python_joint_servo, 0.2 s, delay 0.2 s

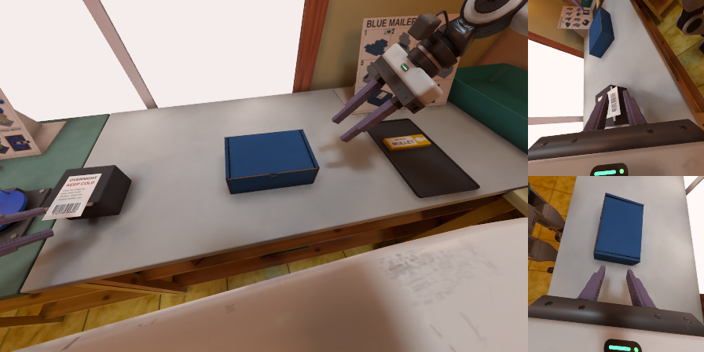R joints -25 113 24 106 134 -62 -71, 441 -291 146, 16 49 -86, 99 -8 14, 50. L joints 114 118 -116 113 -48 62 -131, 364 374 100, 50 -70 -51, -66 7 -74, 35. Torso joints 329. Base. Head -14 54. Camera 141 -17 429, 57 -14 -81, -23 -97 0
right.servo_j([-0.435, 1.967, 0.426, 1.856, 2.343, -1.090, -1.231])
right.gripper.move(0.050)
left.servo_j([1.995, 2.055, -2.019, 1.976, -0.832, 1.087, -2.279])
left.gripper.move(0.035)
torso.move(0.329)
base.move(0.000, 0.000, 0.000)
head.move(-0.237, 0.942)

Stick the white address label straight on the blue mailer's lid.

right.servo_j([-0.434, 1.966, 0.426, 1.856, 2.343, -1.090, -1.231])
left.servo_j([2.015, 1.944, -2.114, 1.900, -0.792, 1.008, -2.328])
left.gripper.move(0.000)
head.move(-0.239, 0.941)
